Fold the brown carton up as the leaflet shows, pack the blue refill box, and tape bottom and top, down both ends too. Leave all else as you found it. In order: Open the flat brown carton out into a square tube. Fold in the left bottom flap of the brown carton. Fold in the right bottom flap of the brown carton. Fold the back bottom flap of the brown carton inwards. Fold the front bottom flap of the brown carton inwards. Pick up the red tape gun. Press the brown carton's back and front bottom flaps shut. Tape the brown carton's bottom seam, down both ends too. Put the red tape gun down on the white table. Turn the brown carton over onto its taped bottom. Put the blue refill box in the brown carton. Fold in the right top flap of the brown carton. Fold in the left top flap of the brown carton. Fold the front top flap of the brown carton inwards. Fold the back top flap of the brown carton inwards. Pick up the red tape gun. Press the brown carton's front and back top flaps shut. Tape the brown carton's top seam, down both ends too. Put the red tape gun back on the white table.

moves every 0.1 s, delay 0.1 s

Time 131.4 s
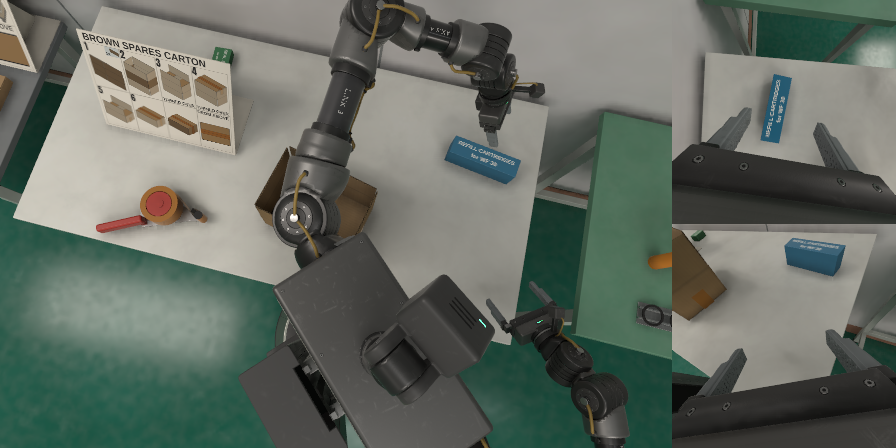C577 R611781271471562573593500537110e639735158 L603754370539591483460500408086e516672385

hold
L501520501
L501539502
L501551504
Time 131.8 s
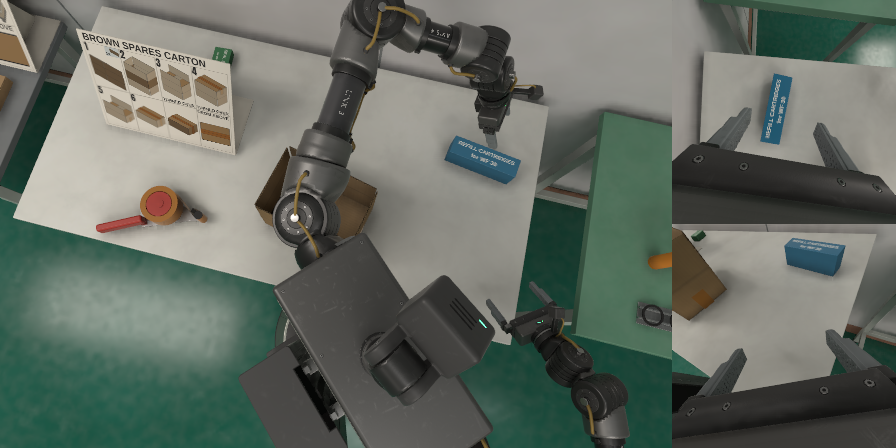C577 R611781270471562573593500537110e639735158 L603764370539591483460500408086e518677386

L502549504500499500500
L500550503
L500545502
L500529501
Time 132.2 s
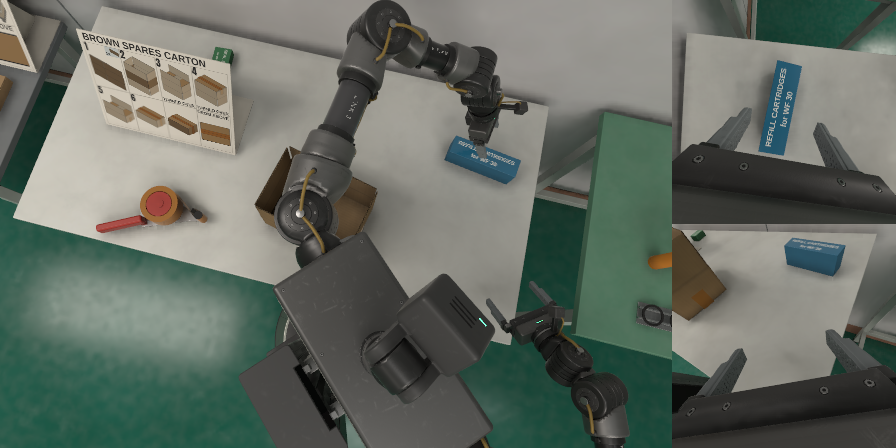C577 R611781271471562573593500537110e639735158 L604782372538591483461499408086e522689386

L500511501
hold
hold
hold
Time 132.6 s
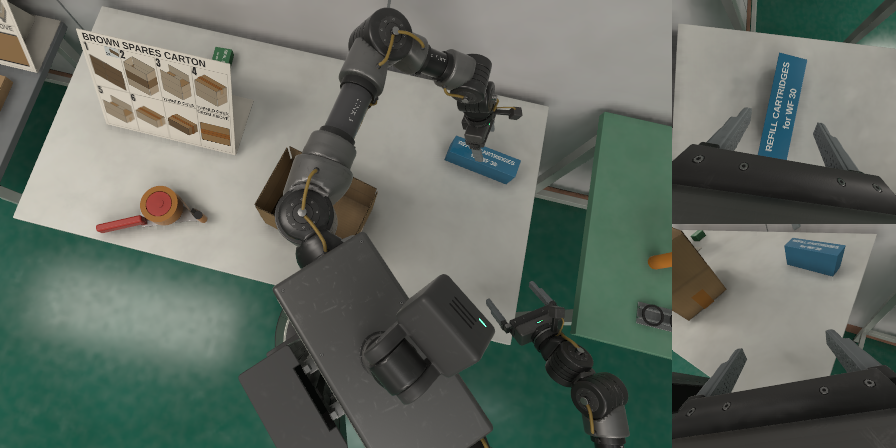C577 R611781271471562573593500537110e639735158 L604785372539591483461500408086e522691386

L506521498e511512497
L512542496e521526491
L513549495e523532489
L512541496e518527489
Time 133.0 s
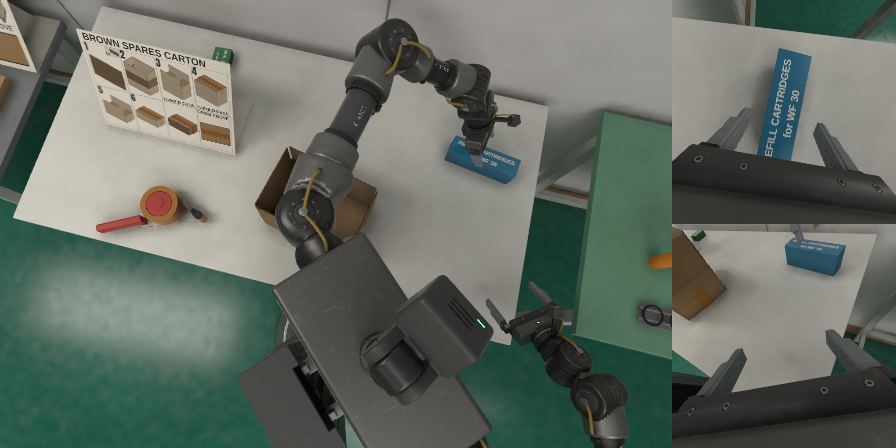C577 R611781271471562573593500537110e639735158 L608797371538591483461499408086e528699383

L510533496
L509526496501499499460
L507520496501500499460
L505515497500500500460
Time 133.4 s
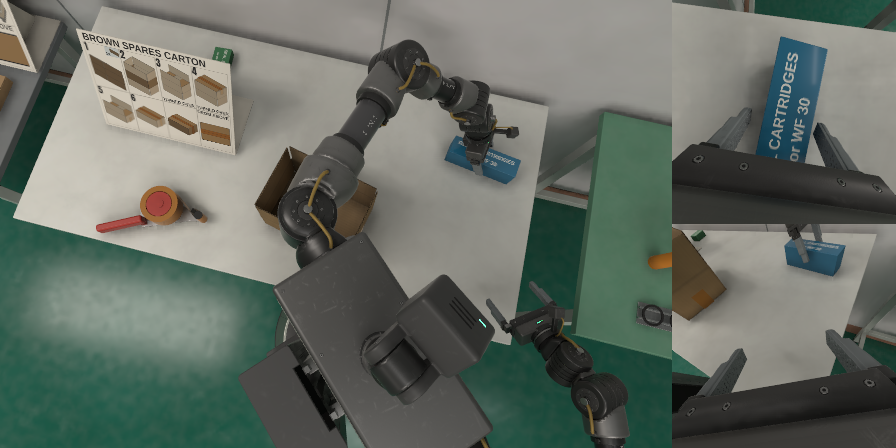C577 R611781270471562573593500537110e639735158 L611809369539591484461500408076e534708379

L504508499500500500460
L502504499500500500460
L500502500500500500490
L500502500500500500490
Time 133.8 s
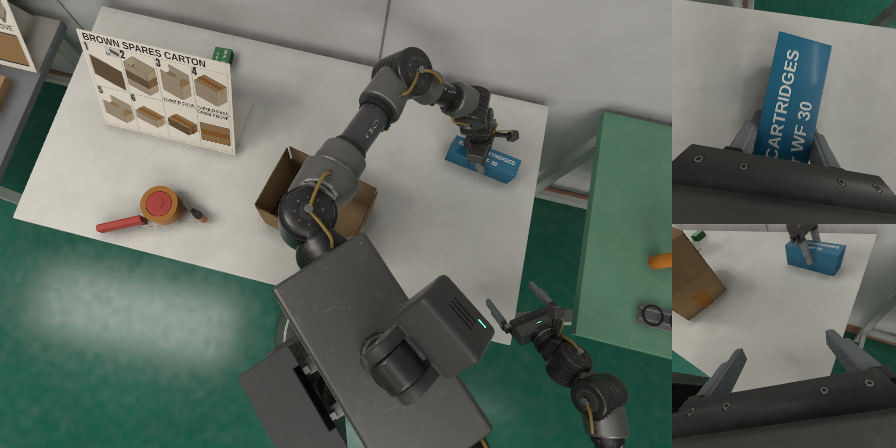C577 R611781270471562573593500537110e639735158 L612811369539591484461500408055e535709378

L500502500500500500490
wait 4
R503499502498505506500 L500490500
R507499503496509512500 L500476500
R508498504494512515500 L501458500
R508498503494512515500 L500451499
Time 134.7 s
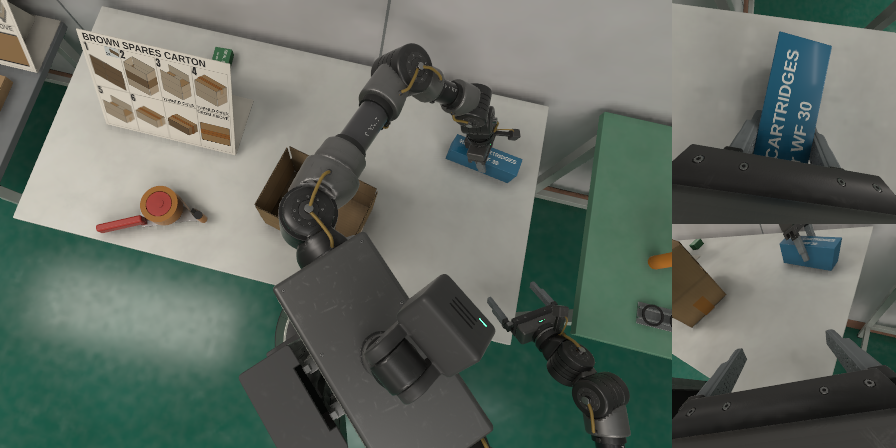C577 R613781271470561573595511529110e639735159 L612805369539591484461500408055e533703380

R507497503495512514500 L501461495500502500500
R508498503495512514500 L503477492500504500500
R508498504494512515500 L505488491500505500500
R508498504494512515500 L505489491500505500500
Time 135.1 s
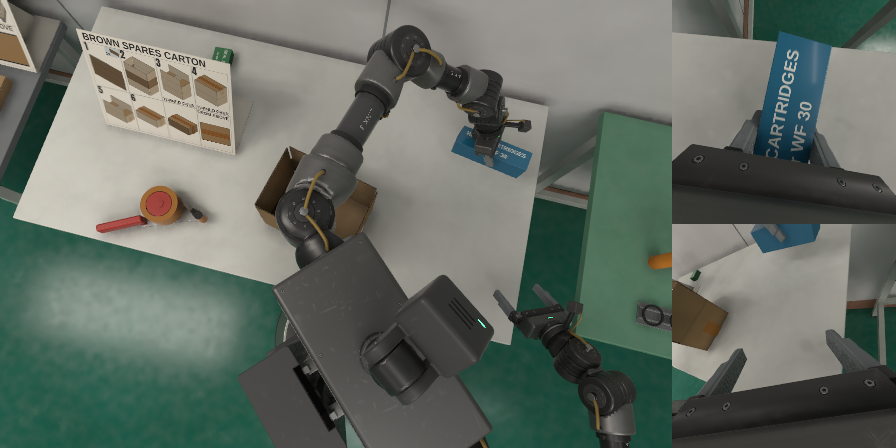C577 R616780273470561573594533510110e640735160 L613792367538591483458500409055e533696381

R508498504494512515500 L504489491499505500500
R507498503495512515460 L504489490499505500500
R507498503495512514460 L504489490500505500500
R507498503494512514460 L505489490500505500500
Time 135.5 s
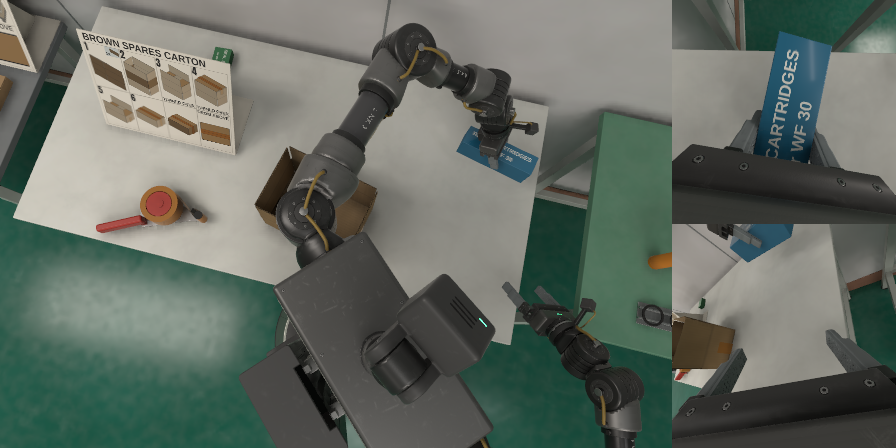C577 R619780275470561573583555489093e640735162 L615788363537591479451499413055e535693380

R508498504494511515460 L504489490500505500500
R508498504495511515460 L504490491500505500500
R508498503495512514460 L504490490500505500500
R507498503494512514460 L504489490500505500500
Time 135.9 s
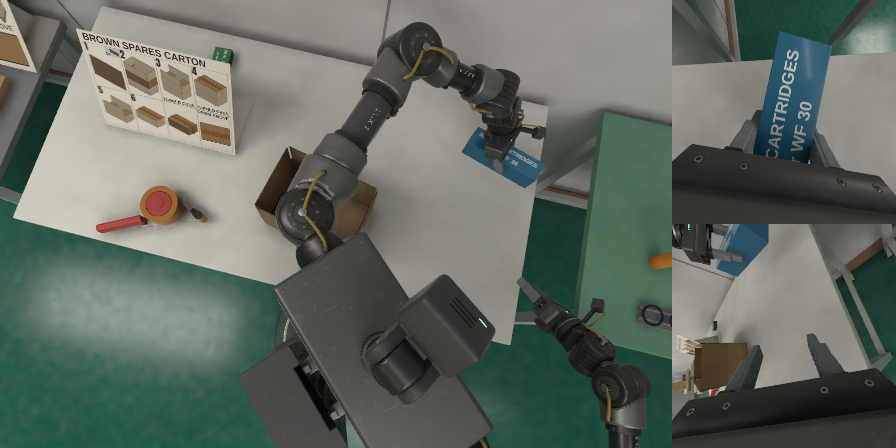C577 R622779276469561573569568474047e640735163 L617784359535591477446499416055e537691378

R508498503494512515460 L504488490500505500500
R508498504494512515500 L504489491500505500500
R507498504494512515500 L504489491500504500500
R507498504495512514500 L504489490500504500500
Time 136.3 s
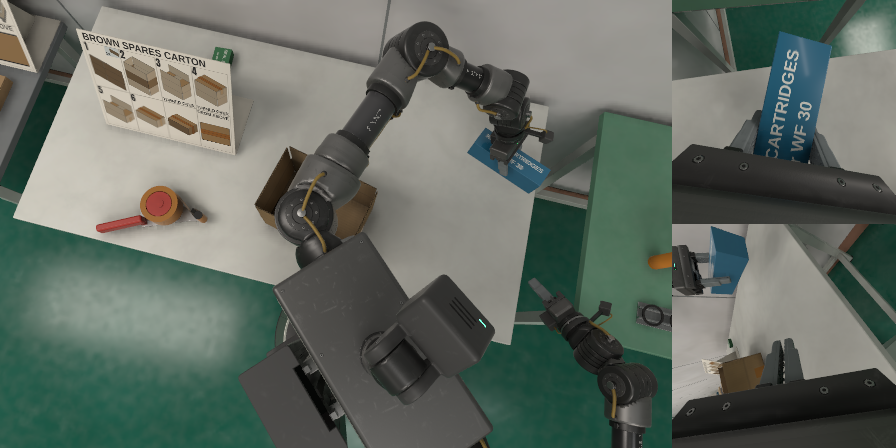C577 R626778278469561573547577457000e641736166 L619780355533591474440499420055e539688377

R508498503495512514500 L503489490500505500500
R508498503494511514500 L503489490500505500500
R508497504494511515500 L504489491500505500500
R507497504495512515500 L504489491500505500500
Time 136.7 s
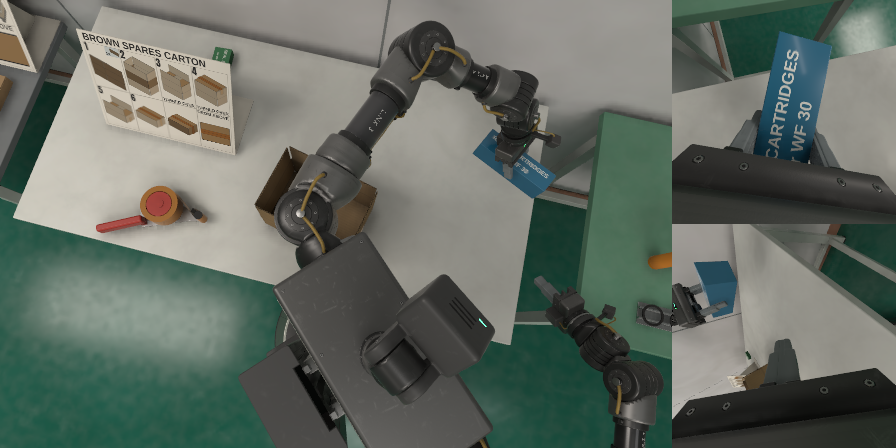C577 R629777279468560573523580444000e641736168 L620776351532591472435499424055e542685375

R507498504495512515500 L504489491500505500500
R507498503494512514500 L504489490500505500500
R508498503494512514500 L504489490500505500500
R508498503494511515500 L503490490500505500500
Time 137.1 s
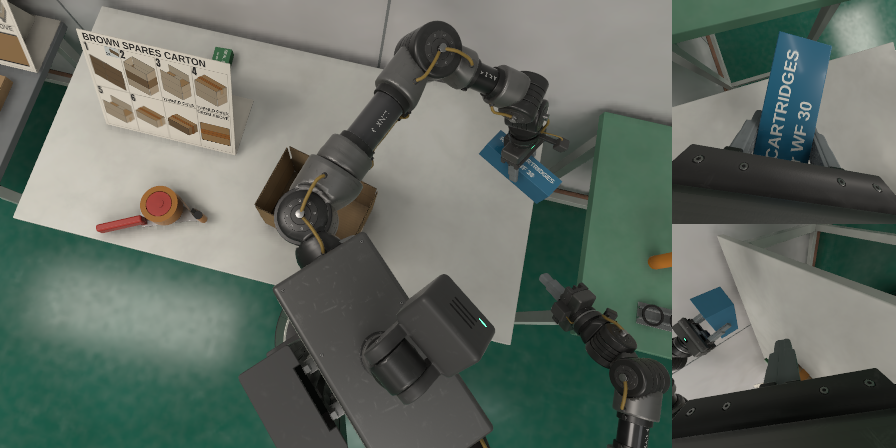C577 R632777281468560574495577436000e641736169 L622772347529591470429499429055e544682373

R508498504495511515500 L503489490500505500500
R507497504495512514500 L504489490500504500500
R507498504494512515500 L504489490500504500500
R507498503494512515500 L503489490500505500500
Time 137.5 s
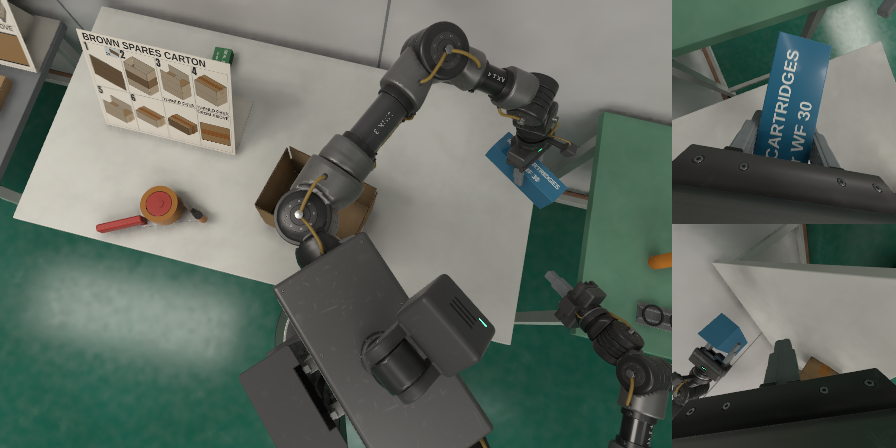C577 R635776283468559574469568433000e642737172 L624768343527591468425499434055e546680371

R508498504494512515500 L503489491500505500500
R508498504494511515500 L504489491500505500500
R508497504495511515500 L504489491500505500500
R508498503495512514500 L504489490500505500500
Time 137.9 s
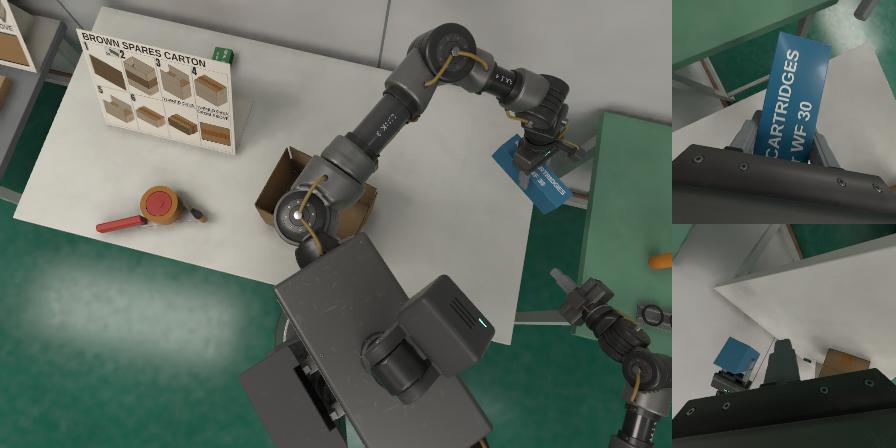C577 R639775285467558575442550436000e642737174 L626763339525591466420499440055e549677368

R507499503494512514500 L503489490500504500500
R507498503494512515500 L503489490500504500500
R508497504494512515500 L503489491500505499500
R508498504494512515500 L503489491500505499500
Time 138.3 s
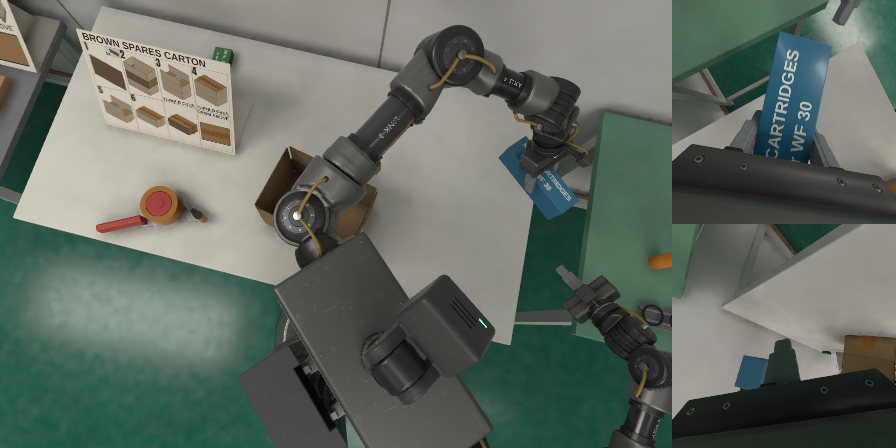C577 R642774286468558575423531444000e642738176 L627759335523591465416500446055e551674366

R508498504494512515500 L504489490500505500500
R507498503495511515500 L504489490500505500500
R507497503495511515500 L504488490500505500500
R507497503495511514500 L503489491500504500500
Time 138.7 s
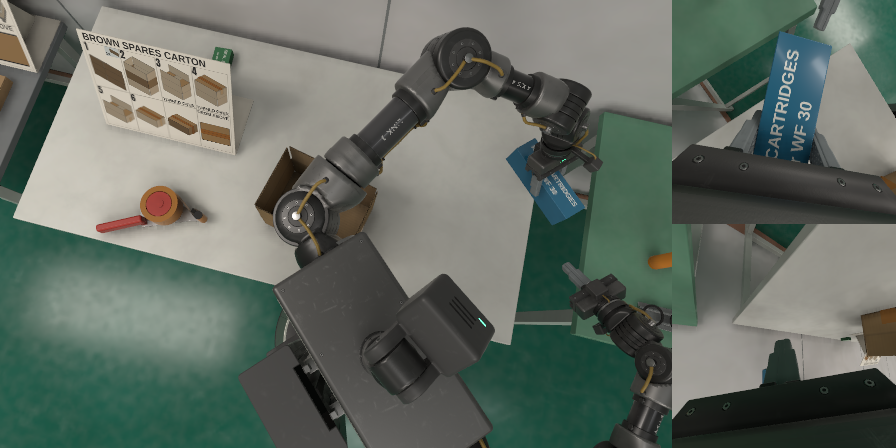C577 R645774287468557575412511454000e642738179 L629756332521591463413500451055e553672362

R505498503496507508500 L501493494
hold
hold
R499500500500500500500
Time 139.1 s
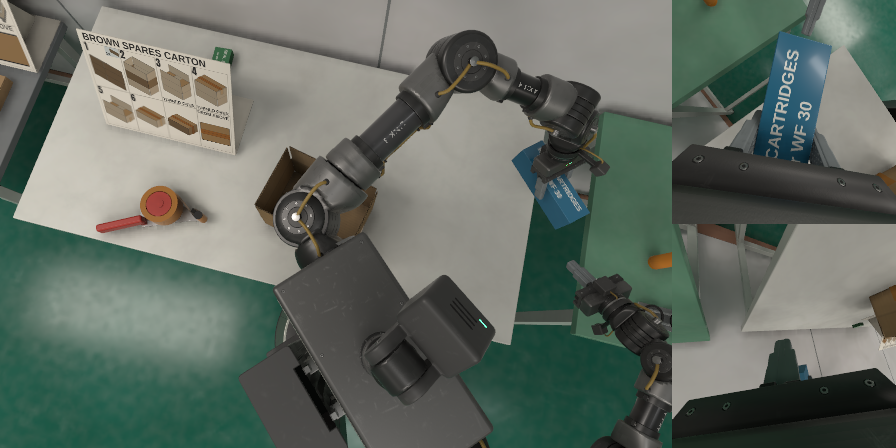C577 R647773288469558575408500461000e642738181 L630754330519591463412500453055e554671361

hold
B498500503
B492500511
B483500522
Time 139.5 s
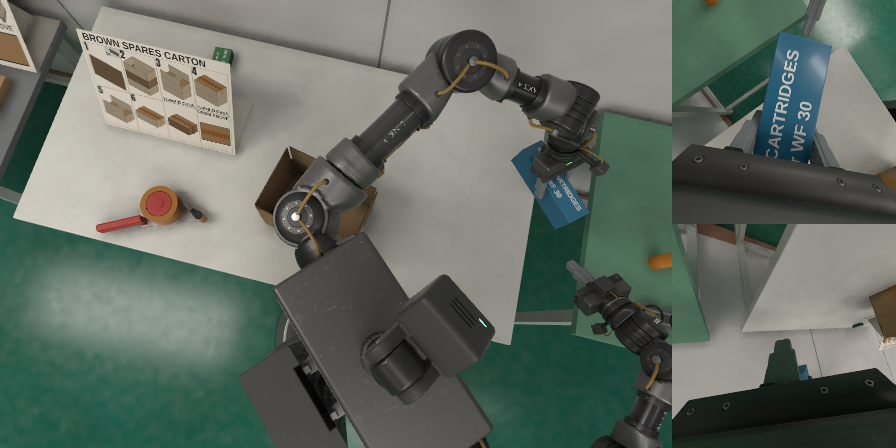C577 R646773289468558575408500461000e642738183 L628754331520591463412499452055e550671361

L496497502500500499500 B473499531
B464499538
R496497499 B457499546
L497497497 B452499554
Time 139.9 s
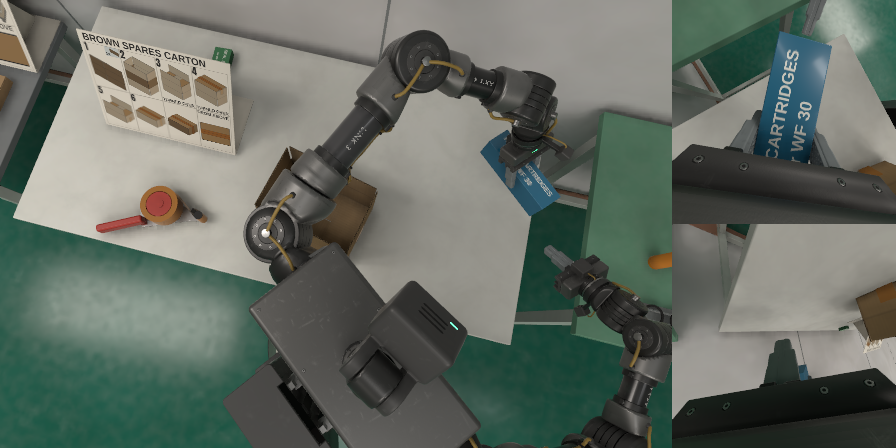C577 R627773300458558570414500449000e637738193 L604754339525591465419500442055e520671358

R500499499 B447498563
L499499500 B443498570
B442498573
R497499499 B443498573
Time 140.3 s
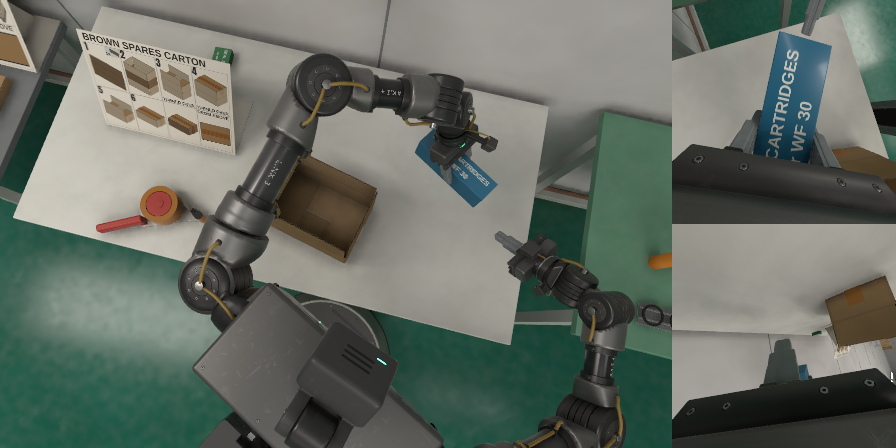C577 R593773308445558560426500432000e624738206 L563754341531591471432500426055e475671342

B445498573
B448498570
R502500500 B453499564
B459499555
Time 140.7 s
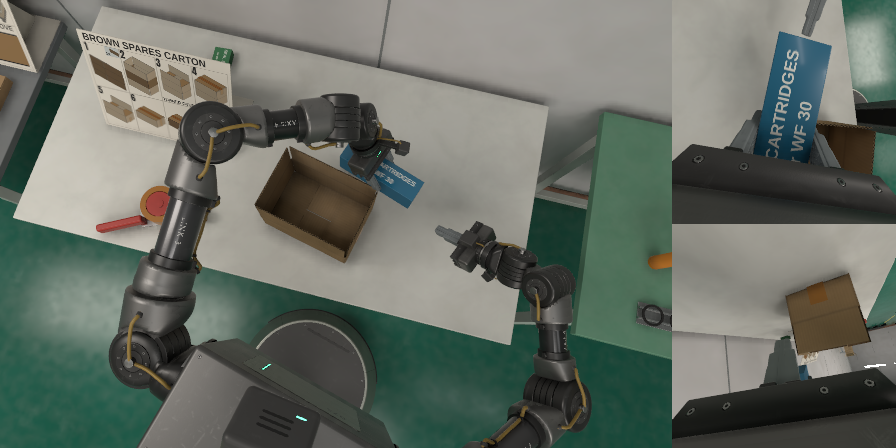C577 R557773309433558547442500419000e609738216 L521754335537591479450500414055e436671319

R502500500 B466500547
B475500537
B484500524
R503502501 L503501502
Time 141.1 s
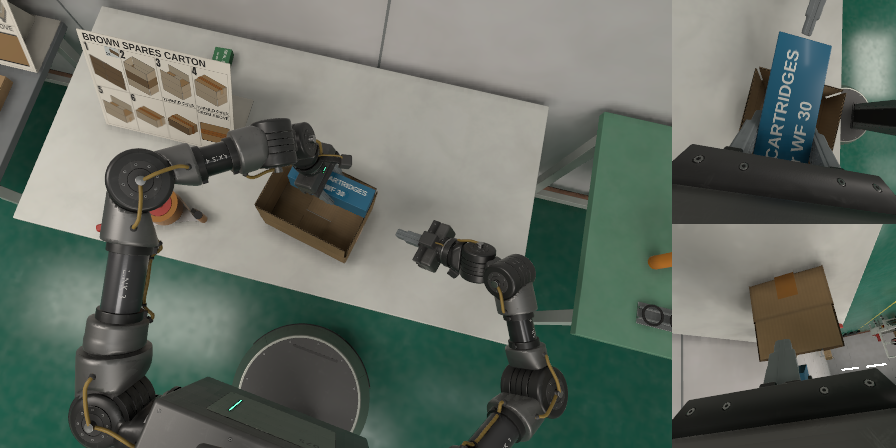C577 R536773306428558539453500412000e602738220 L497753327539591484461500408055e418671304

R503502501 L504501502
L503500501
R501500500
hold
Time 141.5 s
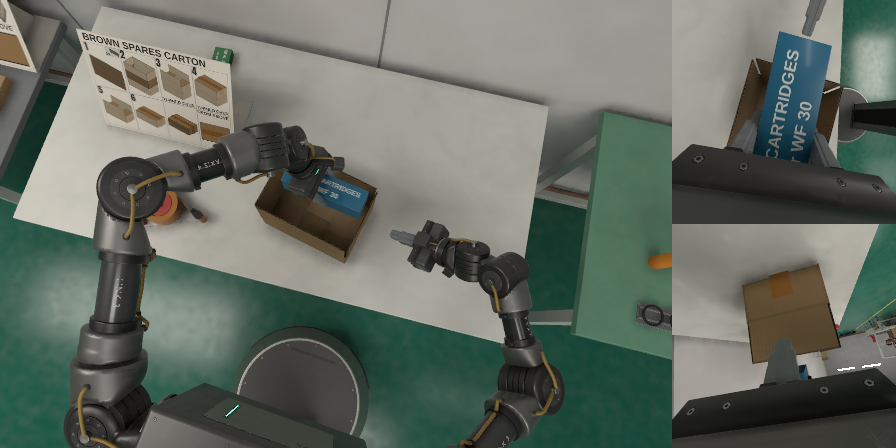C577 R537773306428558538453500412000e601738220 L497754328539591483461500408055e418671304

hold
hold
hold
hold
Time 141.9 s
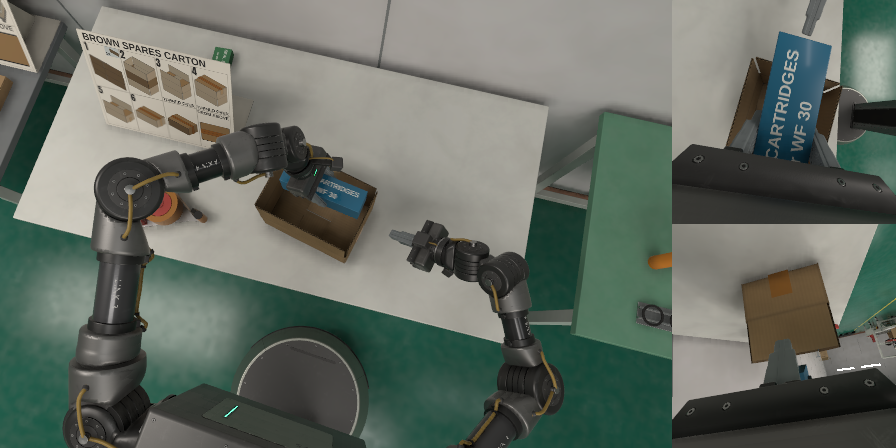C577 R536773306428558538453500412000e601738220 L497754328539591484461500408055e418671304

hold
hold
L492511496500499500500
L486525494500498500500
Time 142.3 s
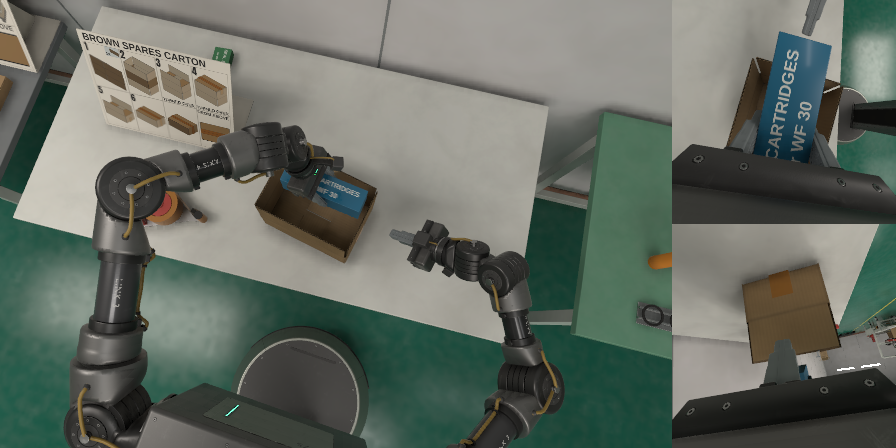C577 R536773306428558538453500412000e601738220 L496754328539591484461500408055e417672304

L488539495
L495545498
L499550499
L501551499
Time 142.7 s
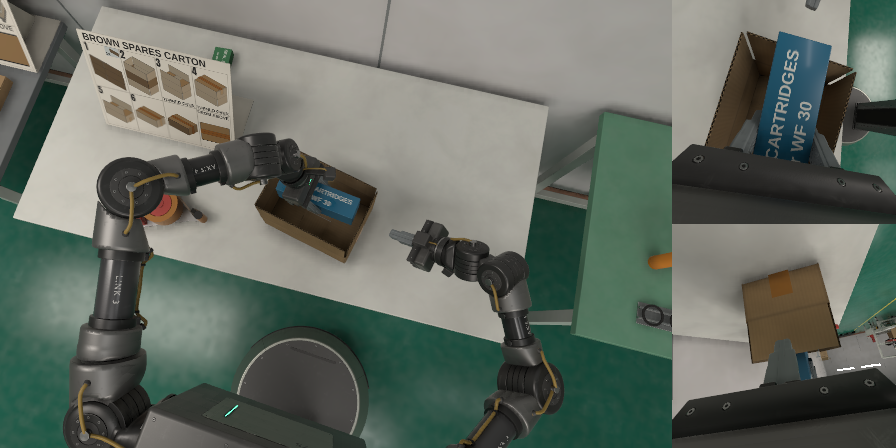C577 R536773306428558538453500412000e601738220 L493774326539591484463500407055e416683306

L500550500
L500550499
L499548500
L499543500
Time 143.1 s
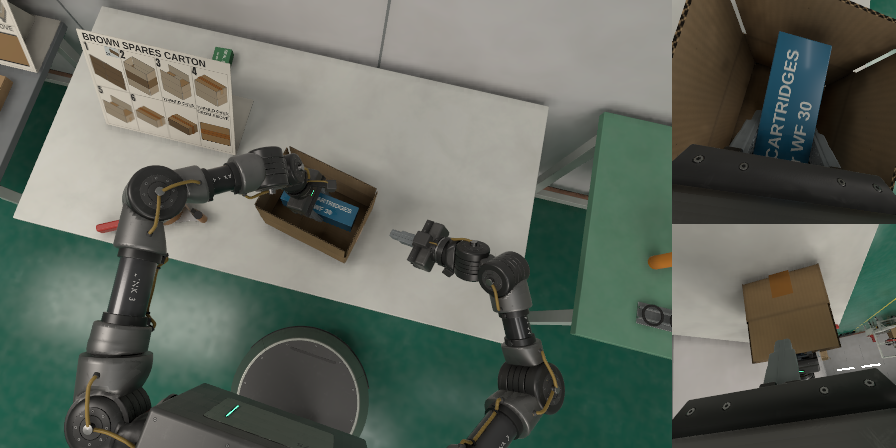C577 R536773306428558538453500412000e601738220 L493792326539591484463500407055e420698306

L500535500
L500527499
L500519500
L499515499
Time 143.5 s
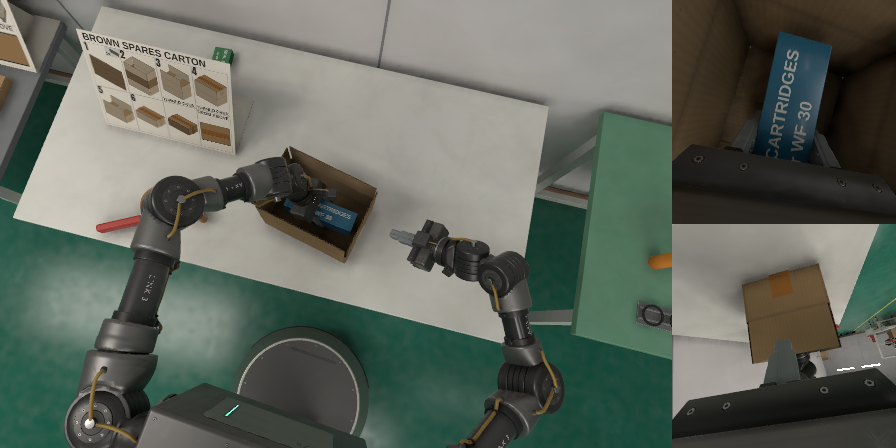C577 R536773306428558538453500412000e601738220 L493806326539591484463500407055e423707305

L499508499
L500503500500500500524
hold
hold
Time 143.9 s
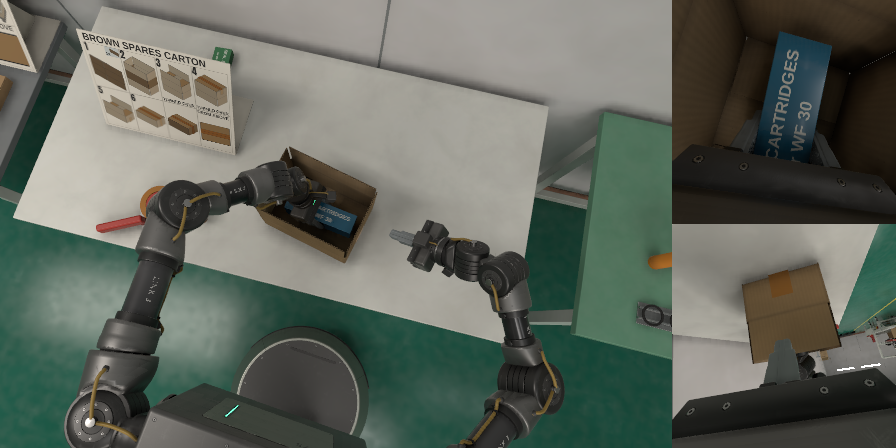C577 R536773306428558538453500412000e601738220 L493809326539591484463500407057e424709305

hold
hold
hold
hold
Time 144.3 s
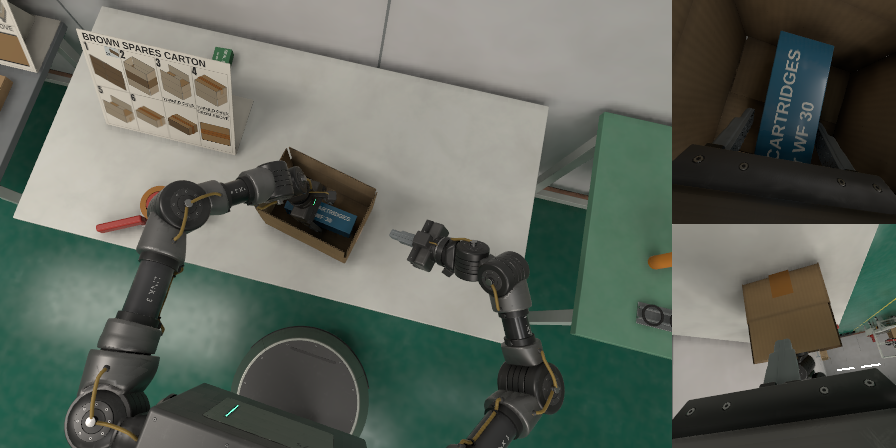C577 R536773306428558538453500412000e601738220 L493809326539591484463500407079e424709305

hold
R499500500 L500489500
R498501501 L500478500
R497501501 L500466500
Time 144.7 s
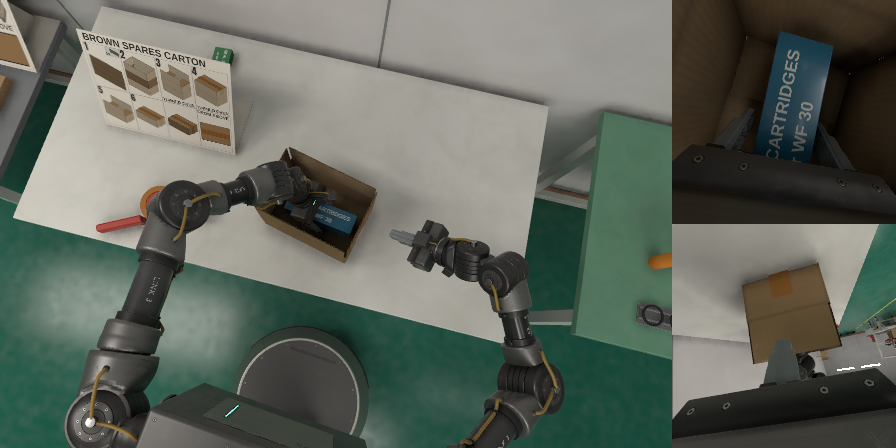C577 R536773306428558538453500412000e601738221 L493807326539591484463500407079e422706305

R496501500 L499461499500500500500
R496501500 L500455500
R497502501 L500453500
R497502501 L501452500
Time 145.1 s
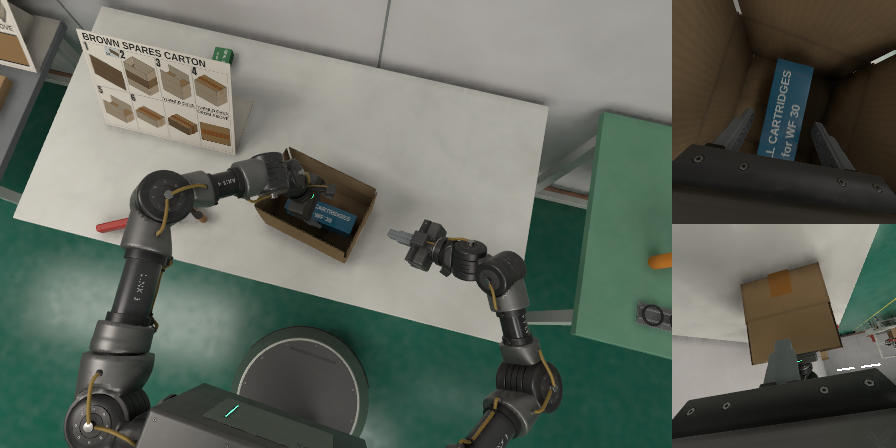C577 R535774307428558538453500412000e600739221 L493790326539591485463500407079e418693307

R497501501 L500452500
R497501500 L500452499
R498501501500499500500 L498454500500499500500
R497502501 L492467501498493500500
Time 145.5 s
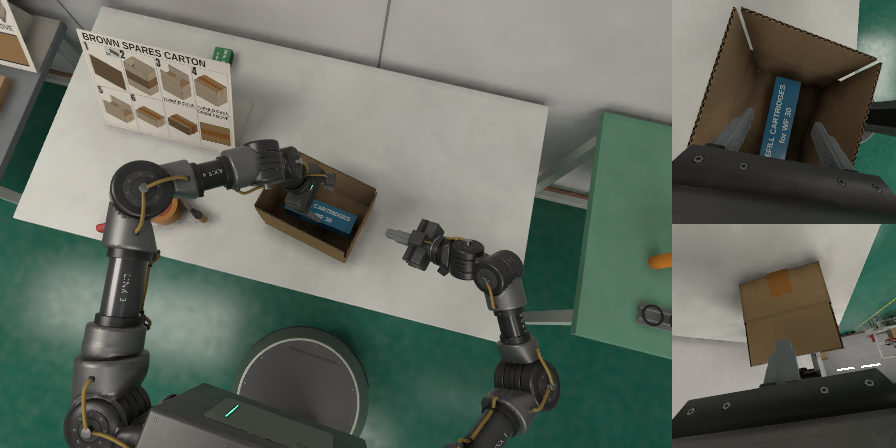C577 R534774307428558538453500411000e600739222 L493770326539591485463500407079e414680306

R497501501 L486480503496486499500
R496501501 L481489505494482499500
R496501501 L481491507493481498531
R497502501 L483493508492482499500e478500499
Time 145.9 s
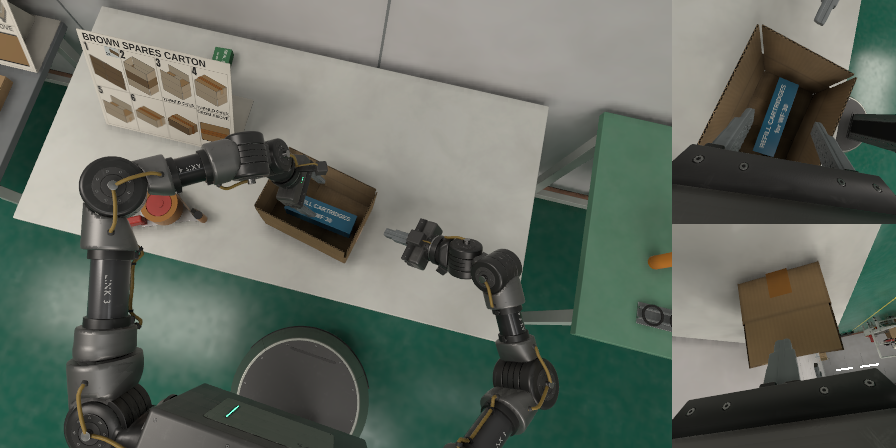C577 R532775308427558537454500411000e599739223 L487762327543589488483495402079e403679306

R498502500 L485495509491483499500
R498501500 L486495510490483499500
R497501501 L486496511490483499500
R496501501 L485496511490483500500
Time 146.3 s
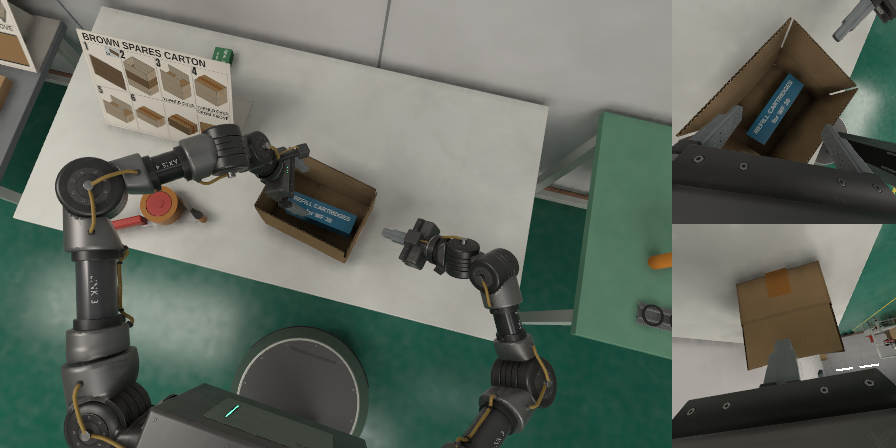C577 R532776308427558537454500411000e598740223 L481760331548587488507482402110e396680305

R496501501 L486496511491483500500
R497501501 L486495511492483500500
R498501501 L485494510492482501500
R498501500 L484495510492482501500
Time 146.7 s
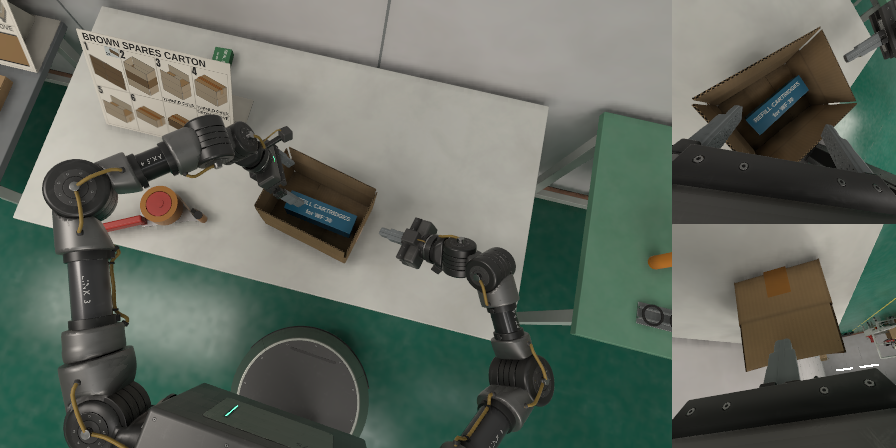C577 R530776308427558537454500411000e598740224 L474758336551585490534469411110e390682305

R497501500 L483497510493482502500
R497502501 L483501510492482502500
R497501501500499500500 L484503510492483502500
R497501501 L486508508491483501500
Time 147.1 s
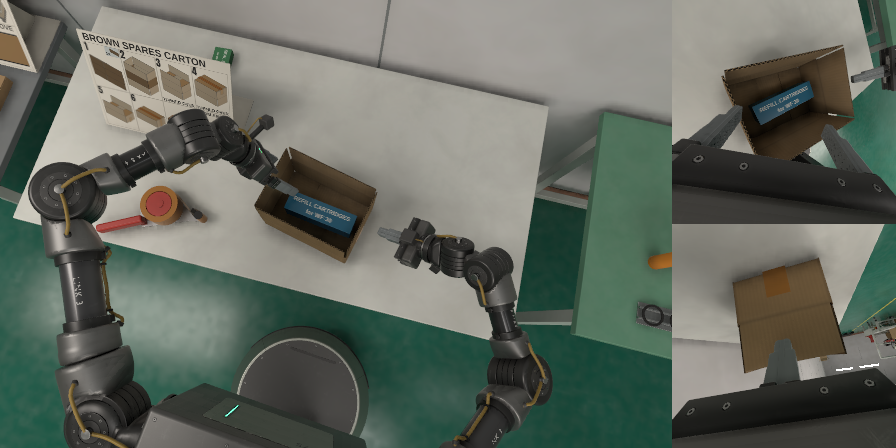C577 R529777308427558537455500411000e597741224 L467758340551585493556460427110e385683304

R497501501 L489511506491484499500
R497502501 L490516504490483498500
R497501501 L491517502490484497500
R497501501 L493519499490484496500
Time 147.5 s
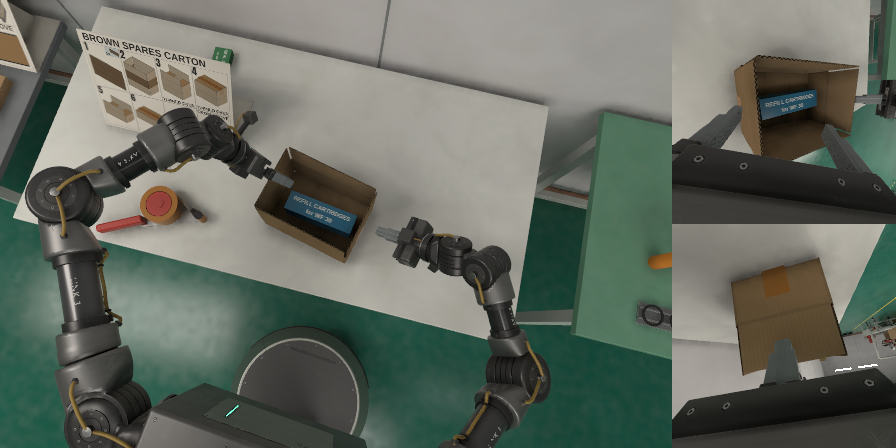C577 R527777309427558537455500411000e596741225 L463763342555583494569450448110e381690303

R498501501 L494519498491485495500
R498501500 L497512499494490496500
hold
hold
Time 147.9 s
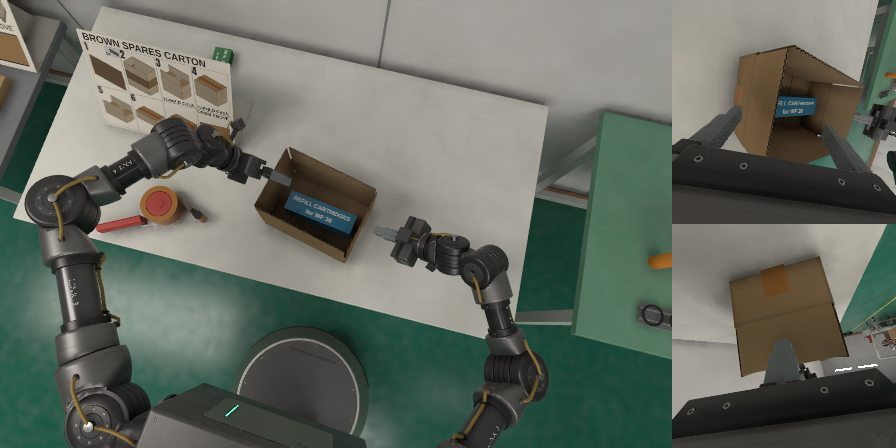C577 R527778309427558537455500411000e596741225 L461769342560580495573442464110e376696302

hold
hold
R487494506 L510496494
R475490512 L520492489
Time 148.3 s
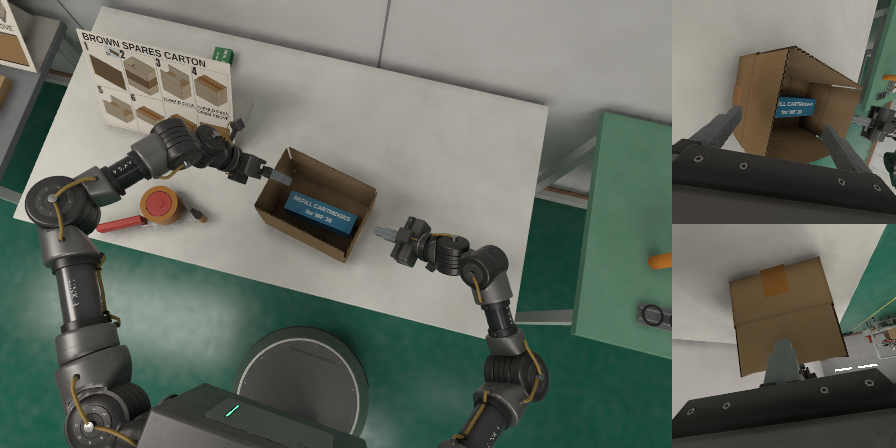C577 R527778309427558537455500411000e595741226 L461768342560580495573442464110e376696302

R474491512 L521493489
R482496509 L516496492
R486500507 L513499493
R485502508 L513500492500501500500
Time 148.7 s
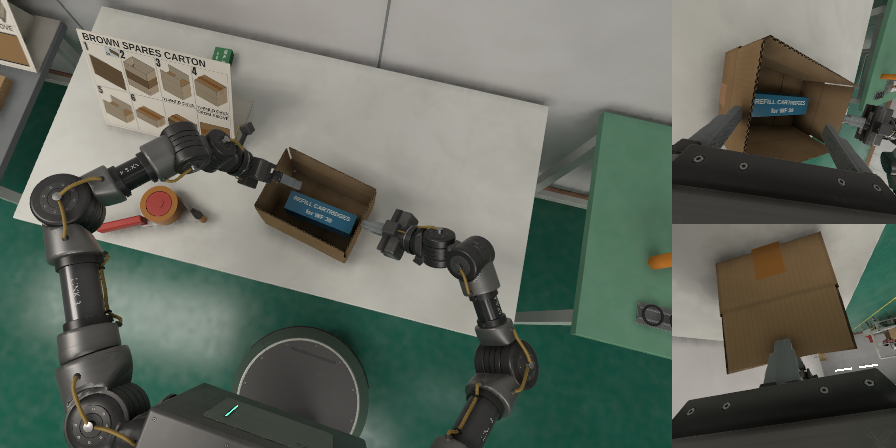C577 R517775314427558537455500411000e590741232 L469766338560580495573443463110e380696303

R484504508 L514503492e509499503
R483506509 L515504492
R484509508 L516506492
R485511508 L516508491
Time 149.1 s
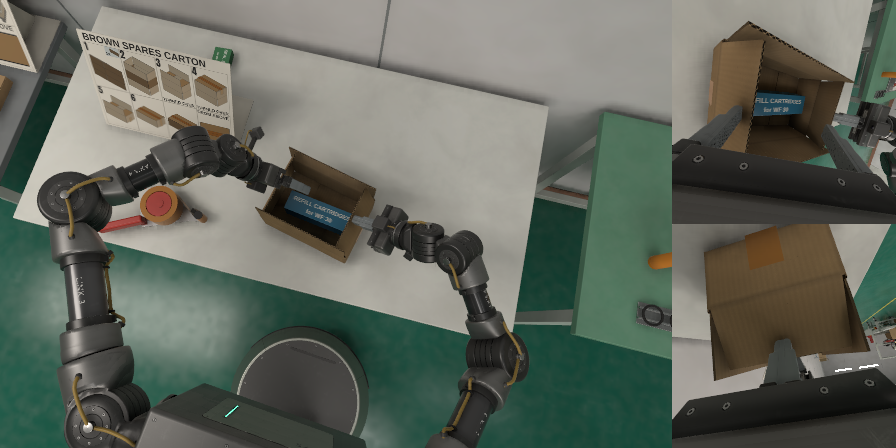C577 R510777317427558537455500411000e585742235 L475768335559580495573443463110e383696304

R487512507 L515509492
R490512505 L514510492500500500500
R493514504 L513513493501500502500
R496515502 L513515493502500504500
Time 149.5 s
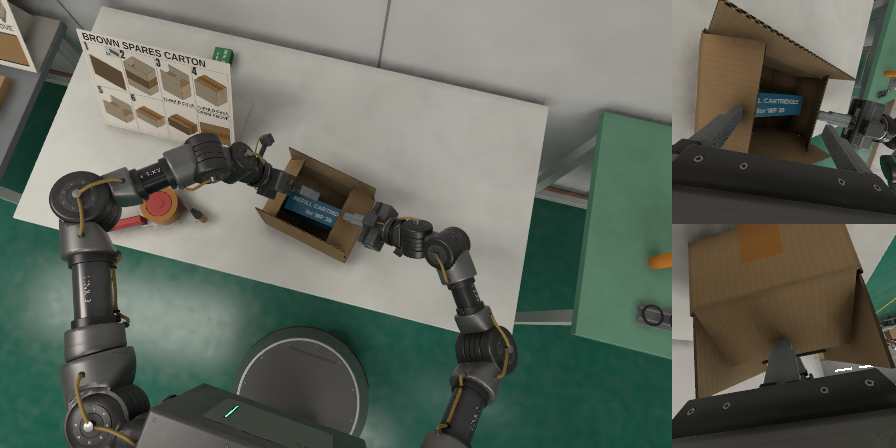C577 R506781319427557537455500411000e581744237 L480771332559581495574444462110e388698305

R499517500 L512517494504500508500
R502517499 L512519494506500511500
R503516499 L511521495507500513500
R504515498 L510522495507500514500
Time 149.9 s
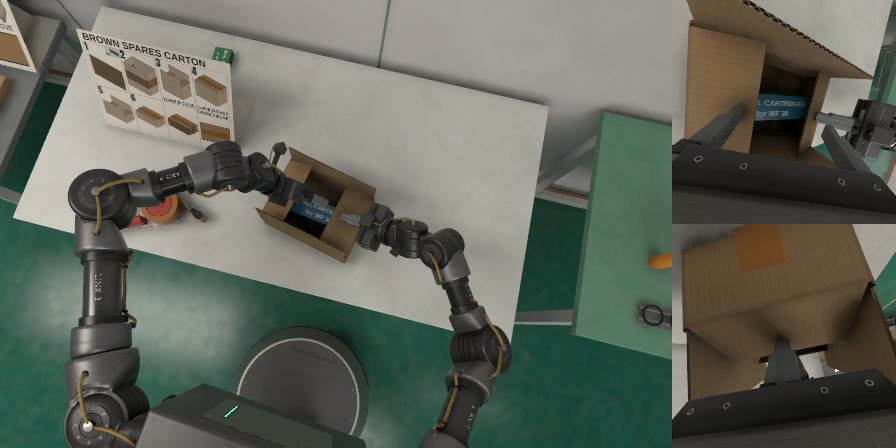C577 R506786320427557537455500411000e579746237 L485779330546589502581459458110e398697307

R505513497 L508523496508500516500
R505511497 L506522497509500517500
R505509498 L504521498508500516500
R503507499 L503519499508500514500
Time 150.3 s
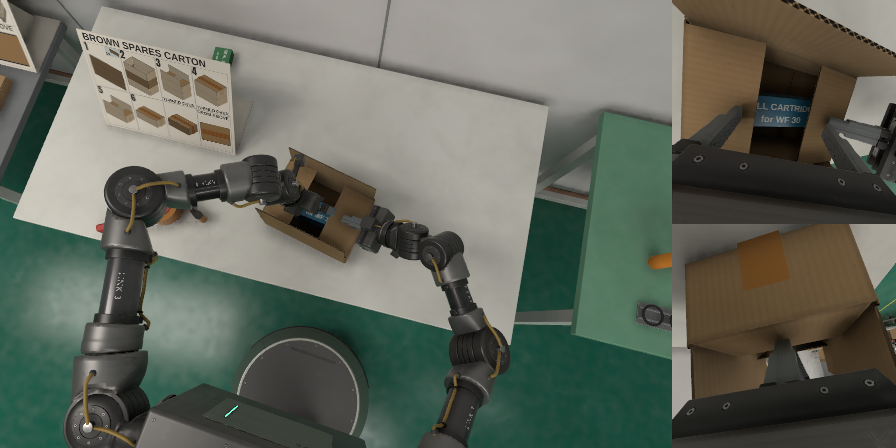C577 R507790319427557537455500411000e579747236 L487786328526596512587482455110e416696307

L502517499506500512500
R502501498 L501513499505500510500
R515488492 L500508500
R530474487500501500533
